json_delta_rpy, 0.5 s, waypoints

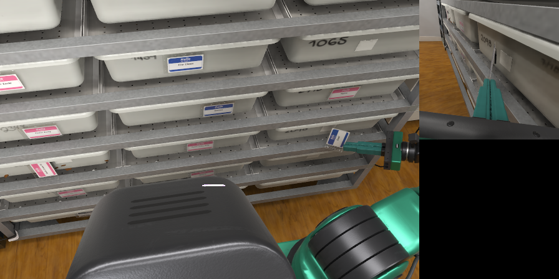R 717 -385 24, 47 82 -34, 87 -50 0, 1. Camera 104 233 1054, 57 -12 -81, -18 -98 3

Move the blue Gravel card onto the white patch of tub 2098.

{"arm": {"position": {"x": 37.8, "y": 10.3, "z": -9.0}, "rotation": {"roll": -0.3, "pitch": 0.4, "yaw": 0.0}}}
